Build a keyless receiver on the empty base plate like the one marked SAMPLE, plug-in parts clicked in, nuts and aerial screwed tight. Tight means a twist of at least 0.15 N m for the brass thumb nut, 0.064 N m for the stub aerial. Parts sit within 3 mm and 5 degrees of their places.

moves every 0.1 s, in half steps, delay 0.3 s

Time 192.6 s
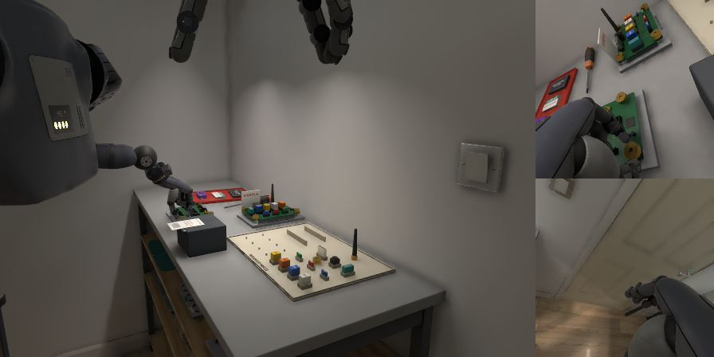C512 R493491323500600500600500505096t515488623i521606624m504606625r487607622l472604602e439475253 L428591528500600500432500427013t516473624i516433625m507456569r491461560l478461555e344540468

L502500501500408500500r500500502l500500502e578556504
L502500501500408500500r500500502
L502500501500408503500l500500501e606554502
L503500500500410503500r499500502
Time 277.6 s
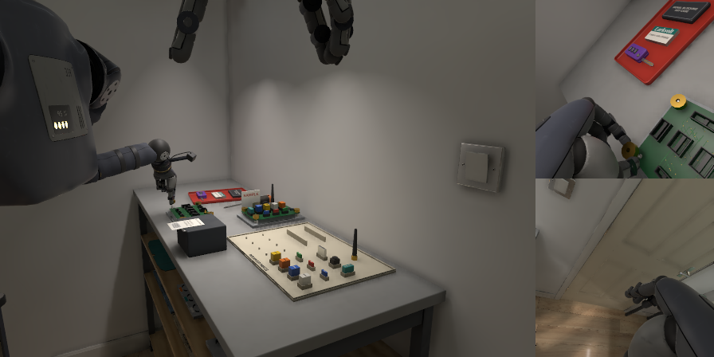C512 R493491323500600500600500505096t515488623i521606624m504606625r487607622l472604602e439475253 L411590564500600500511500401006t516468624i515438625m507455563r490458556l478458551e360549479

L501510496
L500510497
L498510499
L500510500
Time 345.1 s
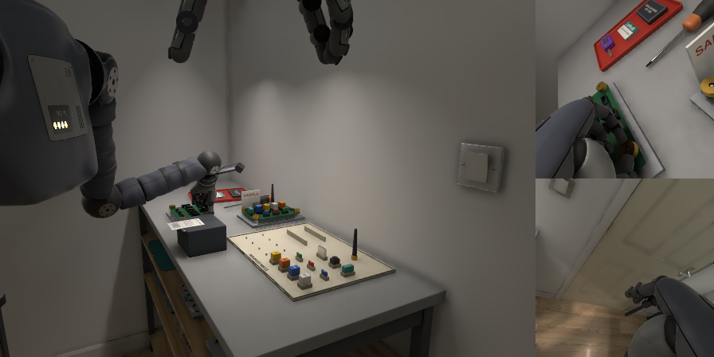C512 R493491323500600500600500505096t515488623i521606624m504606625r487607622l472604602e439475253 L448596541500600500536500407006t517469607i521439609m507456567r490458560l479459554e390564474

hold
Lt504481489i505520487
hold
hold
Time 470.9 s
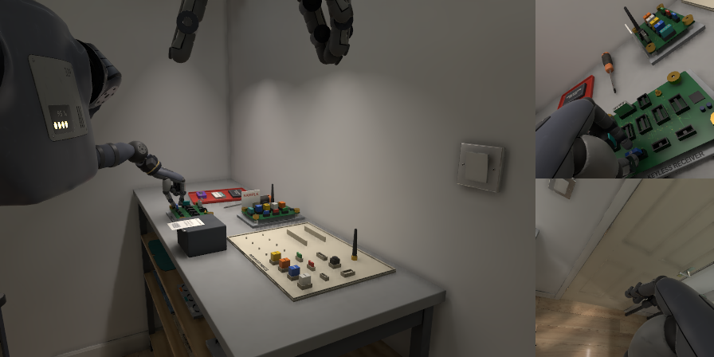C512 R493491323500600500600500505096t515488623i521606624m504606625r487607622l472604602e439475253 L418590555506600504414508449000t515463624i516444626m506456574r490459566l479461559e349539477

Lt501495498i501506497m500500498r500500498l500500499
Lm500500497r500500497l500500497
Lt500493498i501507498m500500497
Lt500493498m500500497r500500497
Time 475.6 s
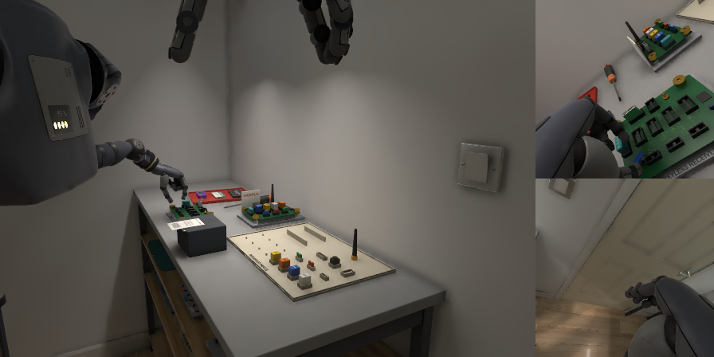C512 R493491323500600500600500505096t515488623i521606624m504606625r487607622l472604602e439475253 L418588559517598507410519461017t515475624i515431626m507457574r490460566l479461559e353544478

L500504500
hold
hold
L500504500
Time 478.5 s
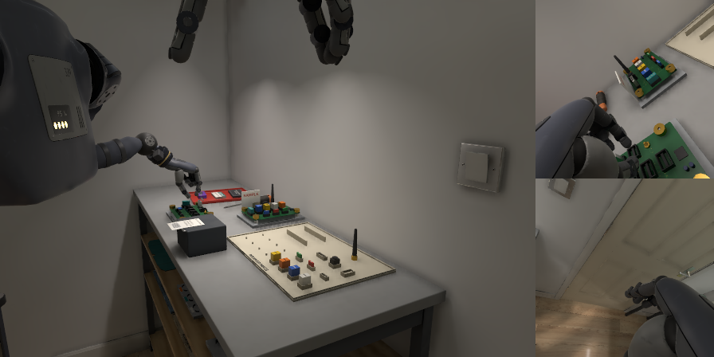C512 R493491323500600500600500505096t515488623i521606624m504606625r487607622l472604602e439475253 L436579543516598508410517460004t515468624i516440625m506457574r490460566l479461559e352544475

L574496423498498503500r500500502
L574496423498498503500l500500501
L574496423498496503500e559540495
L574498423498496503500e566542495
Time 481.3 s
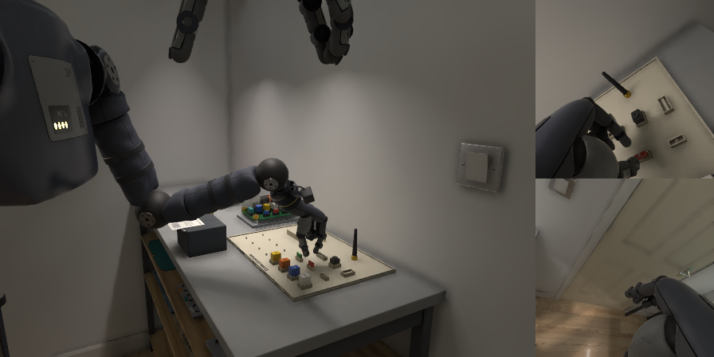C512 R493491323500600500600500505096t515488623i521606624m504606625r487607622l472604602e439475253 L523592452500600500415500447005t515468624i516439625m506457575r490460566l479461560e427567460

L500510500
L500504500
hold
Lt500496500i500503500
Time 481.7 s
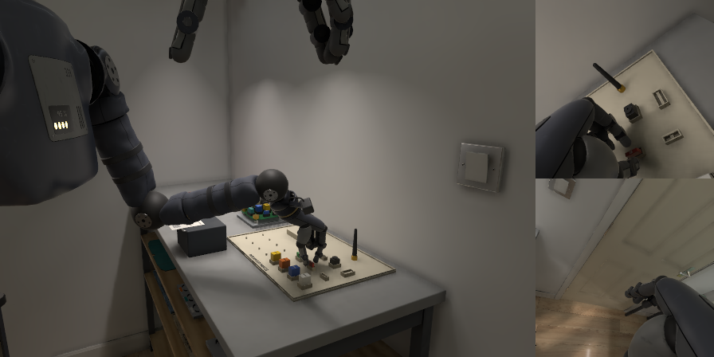C512 R493491323500600500600500505096t515488623i521606624m504606625r487607622l472604602e439475253 L523597453500600500415500447005t515468624i516439625m506457575r490460566l479461560e426567460

Lt500495500i501504500
hold
Lt500496500i501504500
Lt500496500i500504500
Lt500496500i500504500
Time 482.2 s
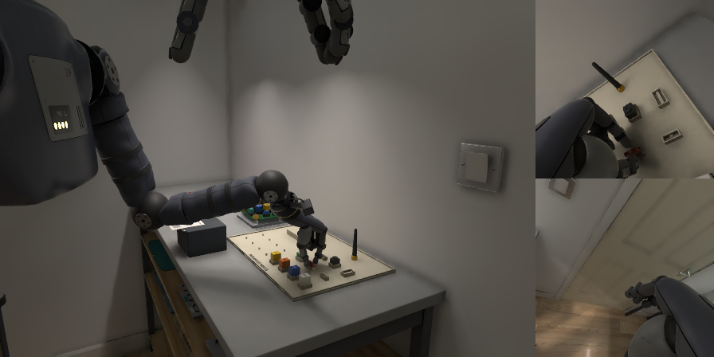C512 R493491323500600500600500505096t515488623i521606624m504606625r487607622l472604602e439475253 L523597453500600500416500447002t515465624i516441625m506457575r490460566l479461560e426567460

Lt500500499i500501500
Lt500495498i500505498m500500499r500499499l500500499
Lt501490496i502509496m500500497r500500497l501500497
Lt501487496i502512495
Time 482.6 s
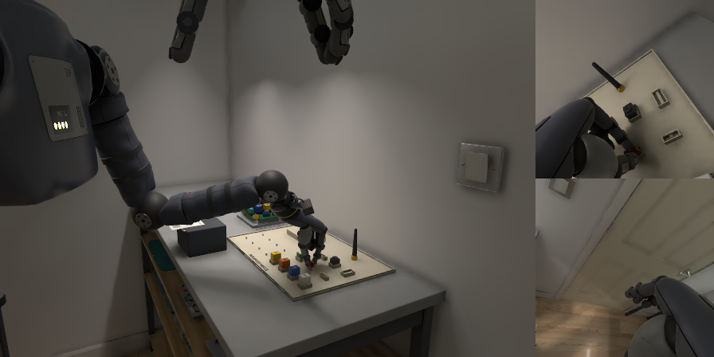C512 R493491323500600500600500505096t515488623i521606624m504606625r487607622l472604602e439475253 L523597453500600500415500447000t515462625i516444626m506457575r490460566l479461560e426567460

Li502511496m500500497r500500497l501499497
Lm500500497r500500497l501500497
Lm500500497r500500497
Lt501489496m500500497r500500497l500500498
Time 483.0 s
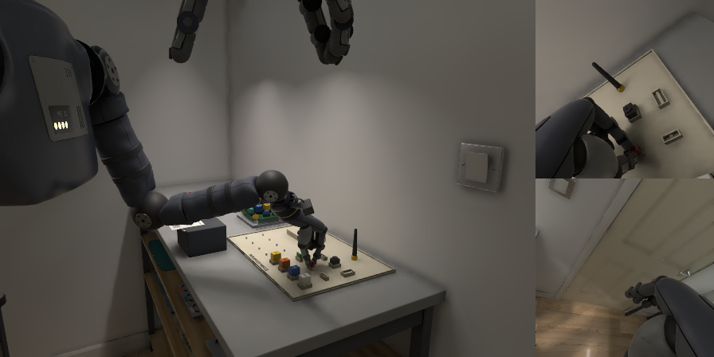C512 R493491323500600500600500505096t515488623i521606624m504606625r487607622l472604602e439475253 L523597453500600500415500447000t515461624i517446625m506457572r490460564l479461557e426567460

hold
L500496500m500500497r500499497l500499498
L499480502
L494460505m500500497l500499498
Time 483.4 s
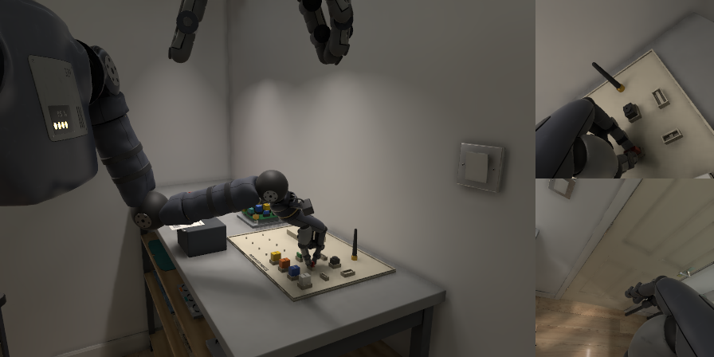C512 R493491323500600500600500505096t515488623i521606624m504606625r487607622l472604602e439475253 L523597453500600500416500447000t515461624i517446625m506456568r491460560l479461554e426567460

L475446523501500498500m500500497r499499499
L455440543
L438448559
L429460567501500498500m500499499r500499499l500499499
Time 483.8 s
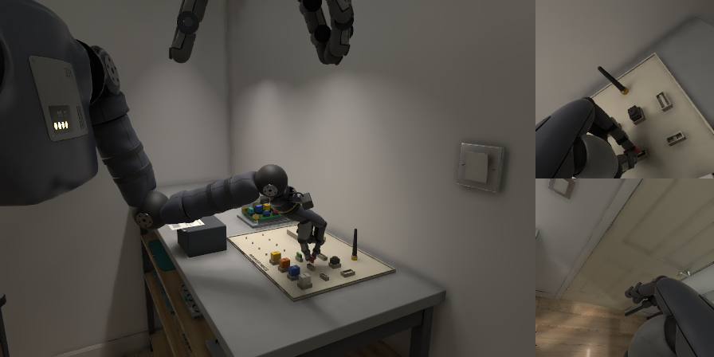C512 R493491323500600500600500505096t515488623i521606624m504606625r487607622l472604602e439475253 L522591454501600500416500446000t515461624i517446625m506456565r491459557l479459552e425567462

L427470570e431490555
L427476570e425484556
L424480570500500500500e420482550
L424484570501500498500
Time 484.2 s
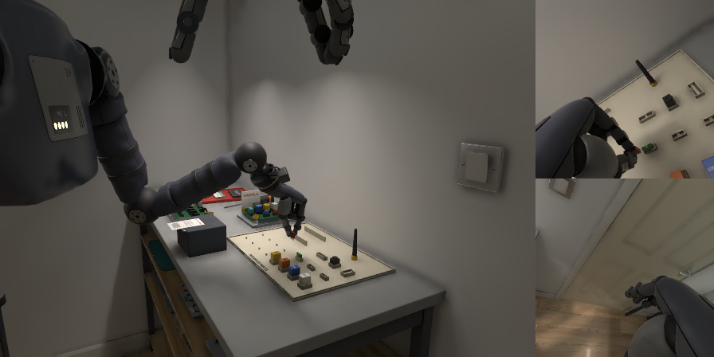C512 R493491323500600500600500505096t515488623i521606624m504606625r487607622l472604602e439475253 L508581467502600501416502446000t515461624i517446625m506456563r490458557l478459551e413566473

L424488573
L424490573501500498500
L423494572
L423496572503500500500
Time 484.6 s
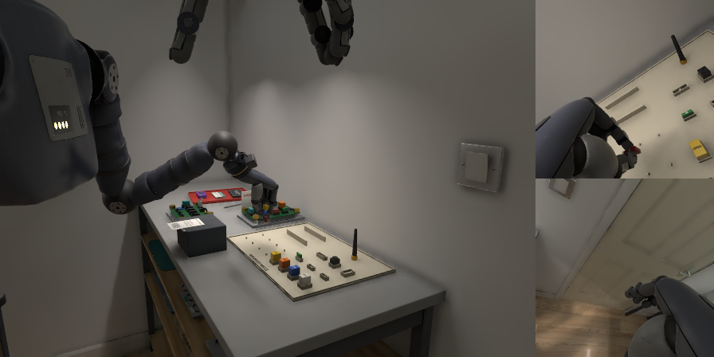C512 R493491323500600500600500505096t515488623i521606624m504606625r487607622l472604602e439475253 L491576482503600501415503447000t515461624i517446625m506455563r490458556l478458551e393561482

L424496573
L424498573501500498500
L423502572
L422504574501500498500
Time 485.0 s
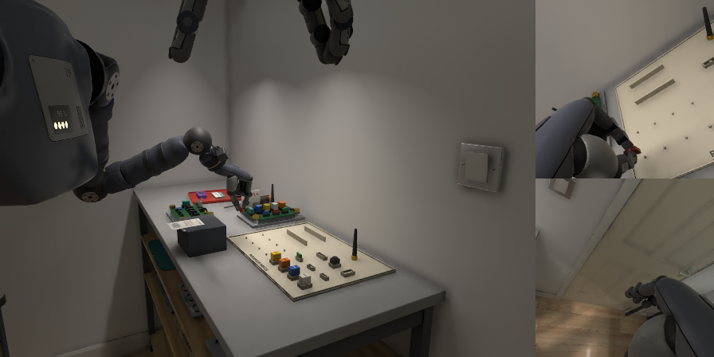C512 R493491323500600500600500505096t515488623i521606624m504606625r487607622l472604602e439475253 L476575496504600502415505447000t515461624i517446625m506455563r490458556l478458551e377555484

L424504573
L424506573501500498500
L423510572
L423512572504500498500e462478474
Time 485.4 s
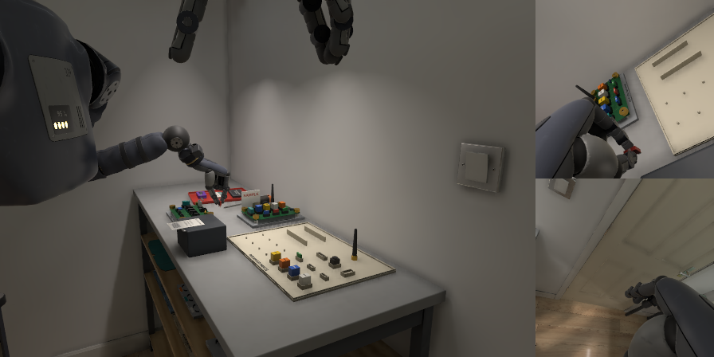C512 R493491323500600500600500505096t515488623i521606624m504606625r487607622l472604602e439475253 L457575514506600503415506447000t515461624i517446625m506455563r490458556l478458551e356545480

L426516572e476494469
L426522572501500498500e491506473
L427530570e498512479
L433536562501500498500e498508489
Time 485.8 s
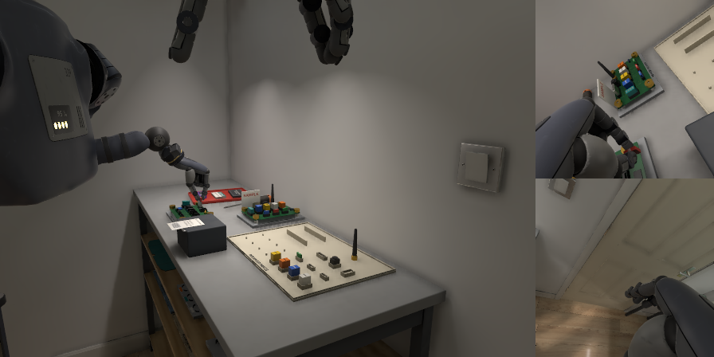C512 R493491323500600500600500505096t515488623i521606624m504606625r487607622l472604602e439475253 L440577530507600504415508448000t515461624i517446625m506455563r490458556l478458551e347539475

L452540544
L472540527
L489524512
L498506503
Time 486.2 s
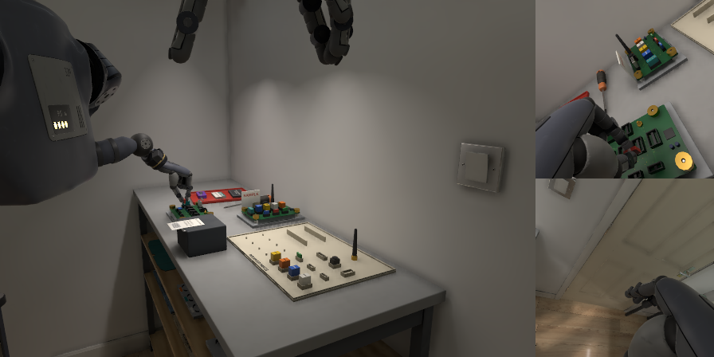C512 R493491323500600500600500505096t515488623i521606624m504606625r487607622l472604602e439475253 L424584545509600504415509448000t515461624i517446625m506455563r490458556l478458551e347541472

L500500500
hold
hold
L498504499504504495500
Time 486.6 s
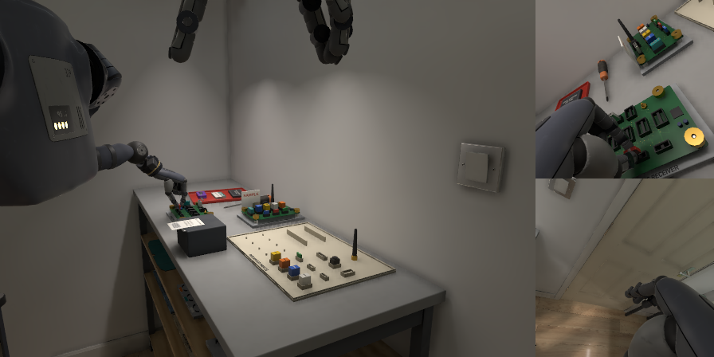C512 R493491323500600500600500505096t515488623i521606624m504606625r487607622l472604602e439475253 L422588547508600504415510448000t515461624i517446625m506455563r490458556l478458551e347541472

L498508499506506492500
L498508499504504495500
L500506497
hold
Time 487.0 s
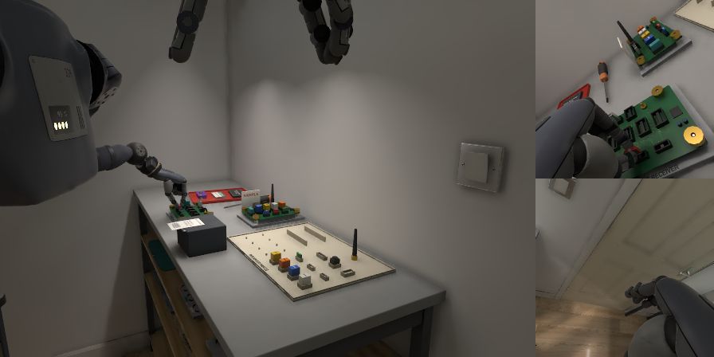C512 R493491323500600500600500505096t515488623i521606624m504606625r487607622l472604602e439475253 L422589547512599507414513450000t515461624i517446625m506455563r490458556l478458551e347542470

hold
hold
L499500502t502489496r500499499
L499502502
hold
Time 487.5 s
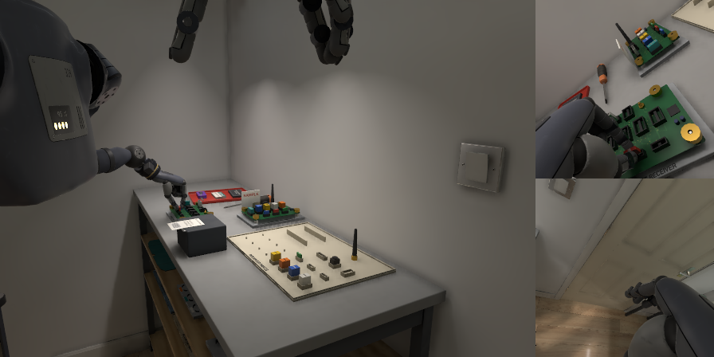C512 R493491323500600500600500505096t515488623i521606624m504606625r487607622l472604602e439475253 L422590547512599507414514451000t515461624i517446625m506455563r490458556l478458551e347542470

hold
hold
L499504502t502486495i502514494
L499508502i502515494
L500506500t503485494
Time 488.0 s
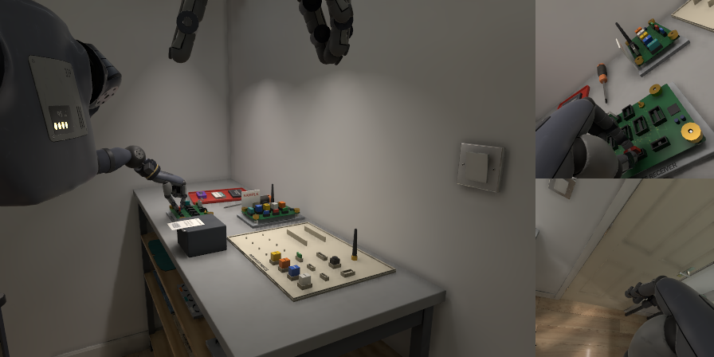C512 R493491323500600500600500505096t515488623i521606624m504606625r487607622l472604602e439475253 L422590547512599507414514451000t515461624i517446625m506455563r490457555l478458550e347542470

hold
hold
L500506500t503476489i505524487r500500501l500500501
L498506499501500498500t505467483i507533481
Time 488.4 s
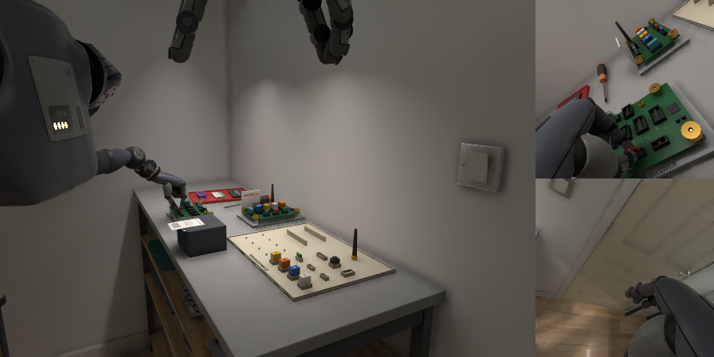C512 R493491323500600500600500505096t515488623i521606624m504606625r487607622l472604602e439475253 L422591547512599507414514451000t515460624i516446625m506455563r490457555l478458550e347543470

L498508496t505467482i507533480
L497512498
L497514498r499499499
L497516498500500500500
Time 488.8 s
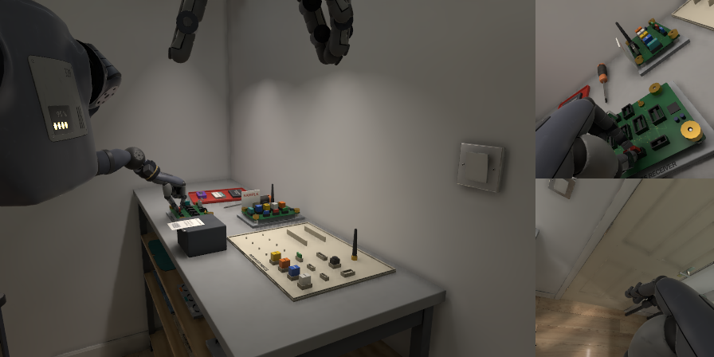C512 R493491323500600500600500505096t515488623i521606624m504606625r487607622l472604602e439475253 L421591547513599508414515451000t515459623i517446625m506455563r490457556l478458551e347543469

hold
hold
hold
L497518498t506465480i508537476
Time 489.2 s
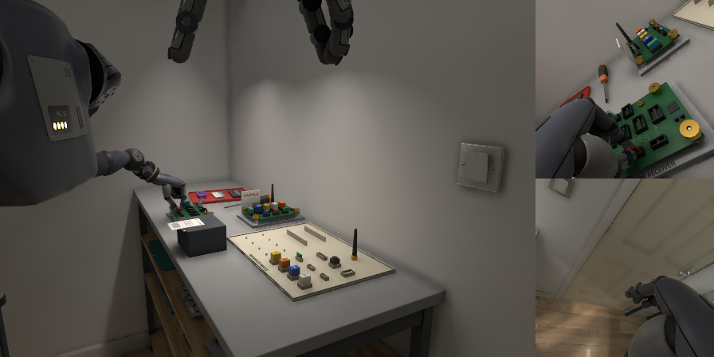C512 R493491322500600500600500505096t515488623i521606624m504606625r487607622l472604602e439475253 L421592547514599509414516451000t515459623i517446625m506455563r489457556l478458551e347543469

L495520496498500499500t506464479i508537475
L494524498500500497500
L494526498500500497500
hold
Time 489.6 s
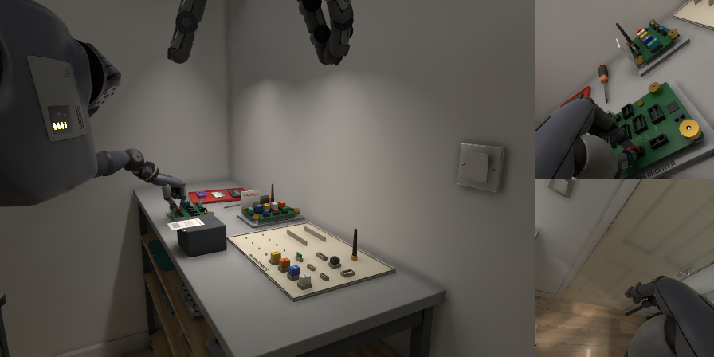C512 R493491322500600500600500505096t515488623i521606624m504606625r487607622l472604602e439475253 L421592547515598509415517451000t515458623i517446625m506455563r489457556l478458551e347544468

hold
hold
L497526498496500505500t506463477i509539474
L497528498i509540473
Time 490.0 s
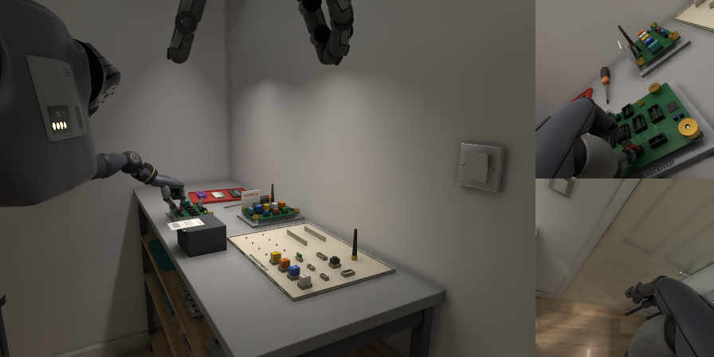C512 R493491322500600500600500505096t515488623i521606624m504606625r487607622l472604602e439475253 L421592547517598511415520451000t515458623i516445625m506455563r489457556l478458551e348544467

L495530496496500505500
L495532496
hold
hold
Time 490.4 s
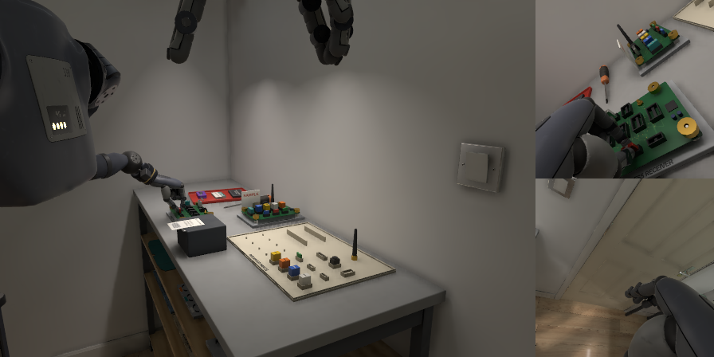C512 R493491322500600500600500505096t515488623i521606624m504606625r487607622l472604602e439475253 L421593546516598510415519451000t514454621i516442626m506455563r489457556l478458551e348544467

hold
L499520502497502500500t507470481
L499512502500502497500t506472483i509543474
L499506502501500496500t506473484i509541476
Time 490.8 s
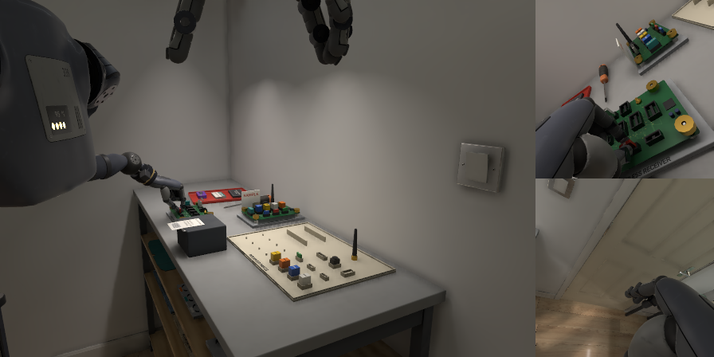C512 R493491322500600500600500505096t515488623i521606624m504606625r487607622l472604602e439475253 L421594546516598511415519451000t514452620i516440626m506455563r489457556l478458551e347545467

L500502503501500496500t505474485i508540477
L500502503501500498500i508539478
Lt505474485
Li507538479
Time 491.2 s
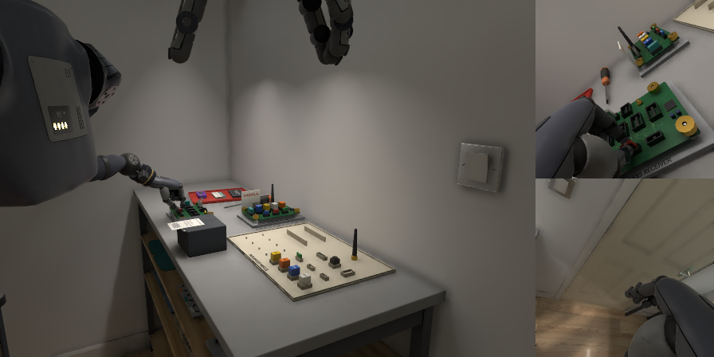C512 R493491323500600500600500505096t515488623i521606624m504606625r487607622l472604602e439475253 L421593546520597511415523452000t514453621i516441626m506455563r489457556l478458551e347545465

hold
Lt505477487i507534482l500500499
L503500502496500505500t504482491i505529486
L505500504494500511500t503485494i504526489
L505500504494500511500t503487495i504522491
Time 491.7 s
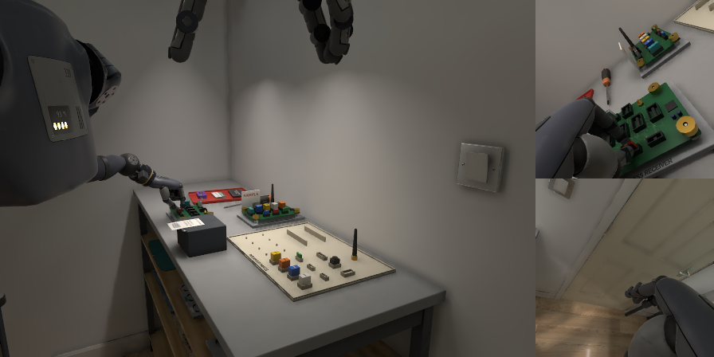C512 R493491322500600500600500505096t515488623i521606624m504606625r487607622l472604602e439475253 L421593546520597512415523452000t515454621i516441626m506455563r489457556l478458551e347545465

L503500502496500509500t502488495i503519492
Lt502489496i503517494
Lt502489496i503516494
Lt502490496i502515495
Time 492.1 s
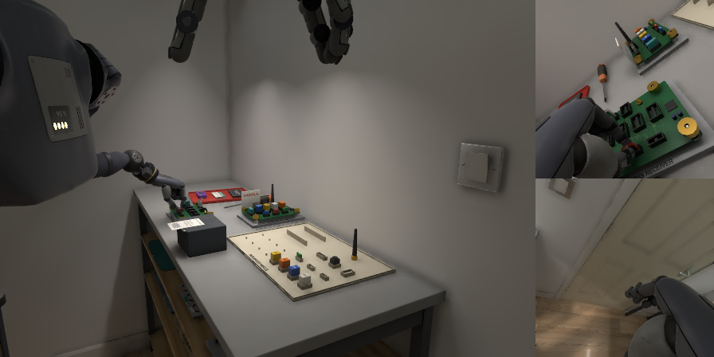C512 R493491323500600500600500505096t515488623i521606624m504606625r487607622l472604602e439475253 L421593547513599508414516451000t515456622i516443626m506455563r489457556l478458550e347544468

Li501514495
Lt501493497i501512496
L502502501499500502500t501495498i501509497
L502502501498500503500t501497499i501507497l501500501
L502500501498500503500t501499500i501506498m500500501r500501501
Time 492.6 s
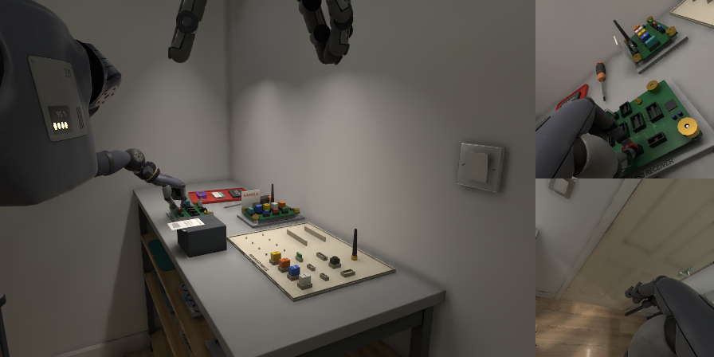C512 R493491323500600500600500505096t515488623i521606624m504606625r487607622l472604602e439475253 L421593547512599508414514451000t515456622i516442626m506455563r489457556l478458550e347543469

L503500502498500503500t501500500i500505498m500500503r500501502l501501502
Li500504499m500501504r500502503l501501503
Lt501500500m500501504r500501504l501501503
Lm500501503l501501503
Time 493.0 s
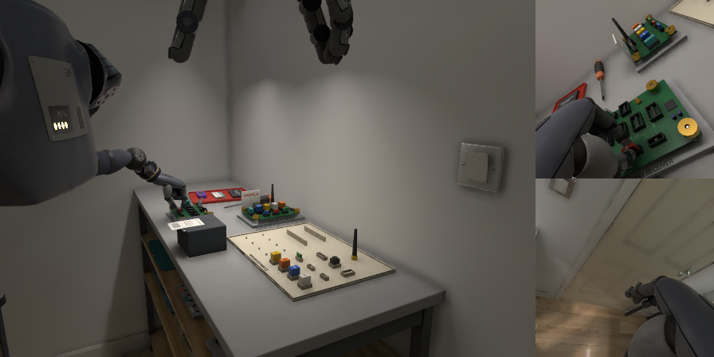C512 R493491323500600500600500505096t515488623i521606624m504606625r487607622l472604602e439475253 L421593547510599506414511451000t515459623i516443626m506455564r490457557l478459551e347542471

Lm500500503r500501503
Lt500499500l500501502
Lt500500501i500502499m500500502r500501502
Lm500500502
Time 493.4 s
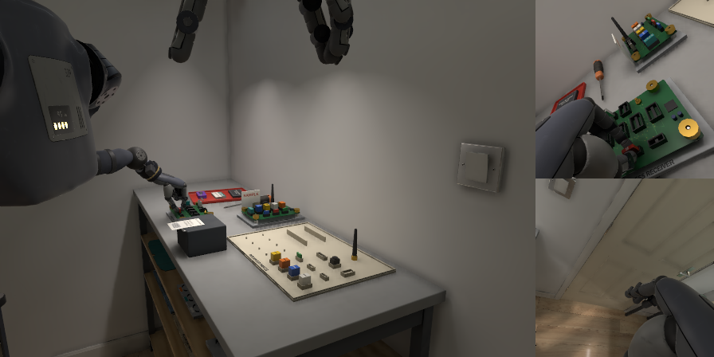C512 R493491323500600500600500505096t515488623i521606624m504606625r487607622l472604602e439475253 L422593547509599506414511451000t515460623i516443626m507457568r490458561l479460555e347542471

Lt500499500i500501500l501500501
Lt500499499m500500499l501500500
Lt500500499i500499500r500500499l500500499
Lt500502500i500498500l500500499
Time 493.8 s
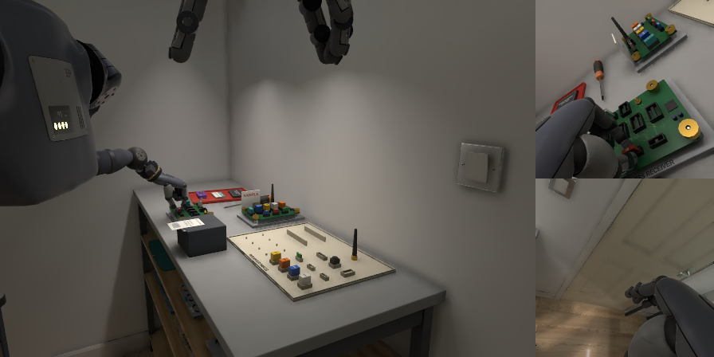C512 R493491323500600500600500505096t515488623i521606624m504606625r487607622l472604602e439475253 L422593547509599506414511451000t515462625i516444625m507456571r490460563l478461557e348542471

Lt500503500i500497500
Lt500503500i499497500
Lt500503500m500500502r500500502l500500502
hold
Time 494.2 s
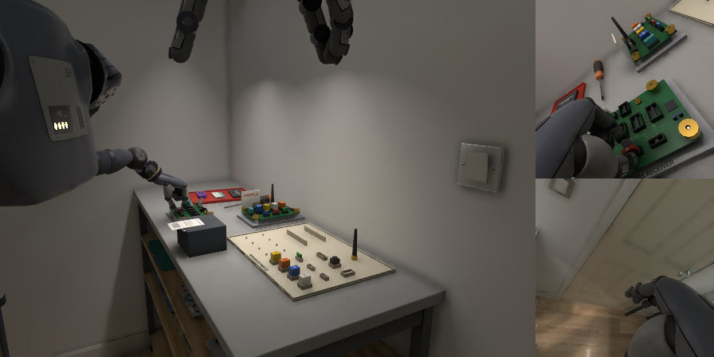C512 R493491323500600500600500505096t515488623i521606624m504606625r487607622l472604602e439475253 L422593547509599506414511451000t514463624i516442626m507456570r490460562l478461556e348542471

Li500499500m500500502r500500502
Lt501501500m500500502r500500502l501500502
Lm500500502r500500502
Lm500500502
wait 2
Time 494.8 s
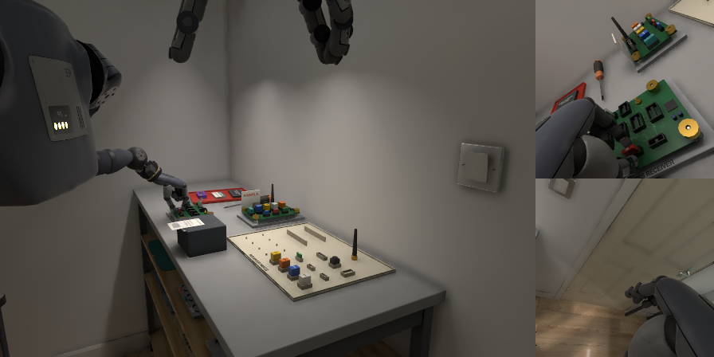C512 R493491323500600500600500505096t515488623i521606624m504606625r487607622l472604602e439475253 L422593547509599506414511451003t515466624i516440626m507457573r490460565l479461559e348542471

L500492500498500503500
L502484501496500509500
L504480501494494511500
L506482502493486510500
L503488502
L502494501499496502500
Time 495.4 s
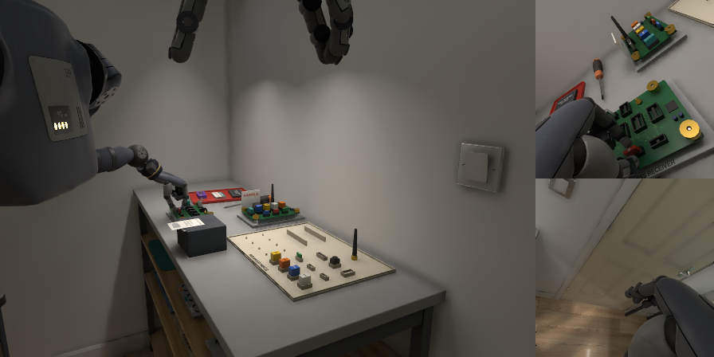C512 R493491323500600500600500505096t515488623i521606624m504606625r487607622l472604602e439475253 L422590547505600504414506450003t515467624i516440626m507457574r490460566l479461559e347540474

L500500500
Lt500498500i500503500
Lt500496500i501505500
Li501505500
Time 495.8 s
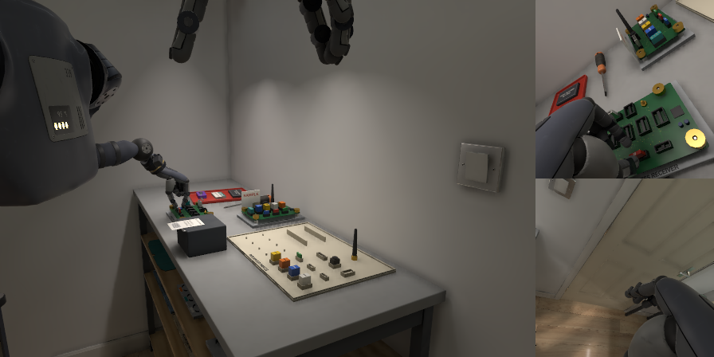C512 R493491323500600500600500505096t515488623i521606624m504606625r487607622l472604602e439475253 L422588547502600501417502444003t515467624i516440626m507457574r490460566l479461559e348540475

Lt500496500i501506500
Lt499496500i500505500
Li500505499
Lt500496500i500503499
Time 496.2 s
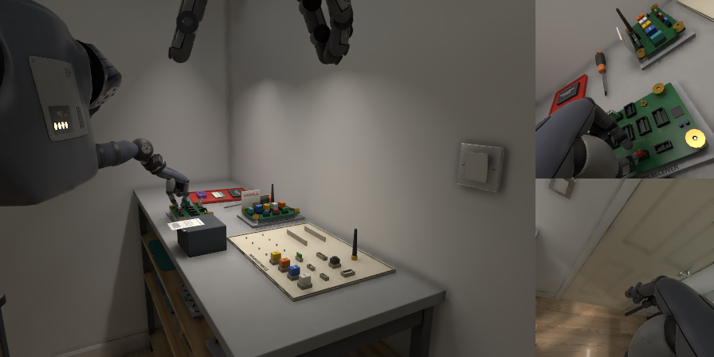C512 R493491323500600500600500505096t515488623i521606624m504606625r487607622l472604602e439475253 L422588547502600501417502444000t515463624i516444626m507457574r490460566l479461559e348540475

Lt501499499i501503499
Lt501494498i501507498m500500498r500500498l500500498
Lt501496498i501506498m500500497r500500497
Lt500496499m500500497r500500497l501500497
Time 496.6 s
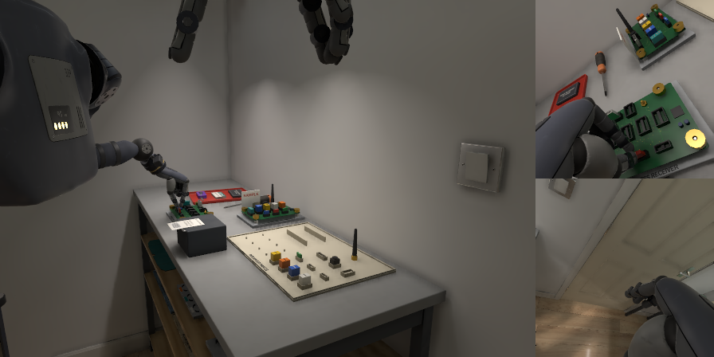C512 R493491323500600500600500505096t515488623i521606624m504606625r487607622l472604602e439475253 L422588547502600501417502444000t515460625i516448626m507457574r490460566l479461559e348540475

Lm500500497r500500497l501499498
L500502500m500500497r500499498
L500506497l500499499
L500510497
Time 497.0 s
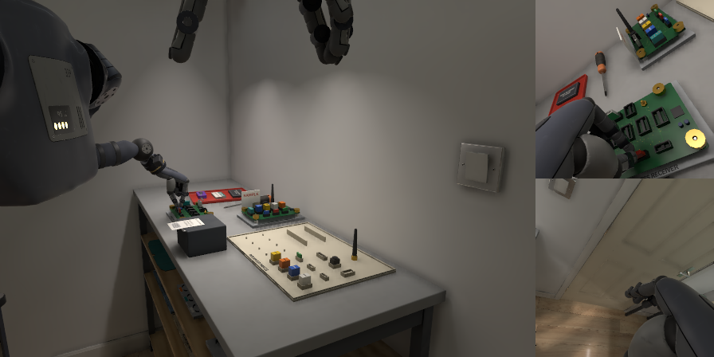C512 R493491323500600500600500505096t515488623i521606624m504606625r487607622l472604602e439475253 L422588547502600501417502444000t515460624i517449625m507456571r490460562l479461556e348540475

L501510498r500500499l500500499
L500510500t501494498i501507498
L498512499t501493498i501508498m500500501r500500501l500500501
L498512499
